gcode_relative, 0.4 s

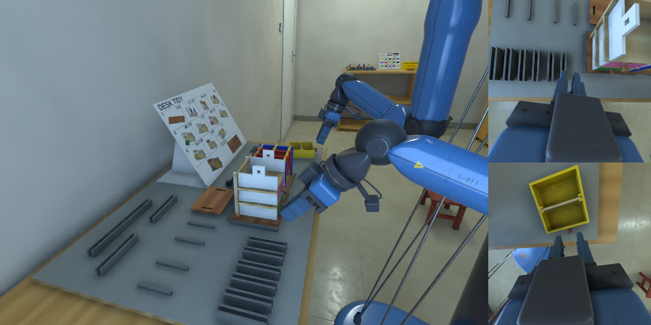R 324 -451 893, 32 2 -95, 1 -100 -2, 28. L 405 115 934, 63 -13 -77, -21 -98 0, 12. Base. Camera 383 597 1267, 21 -88 -42, -98 -22 -4

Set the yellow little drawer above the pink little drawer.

T1 G91 G1 X0.0 Y-0.5 Z-4.1 A-0.8 B-1.1 C4.5 S28.0
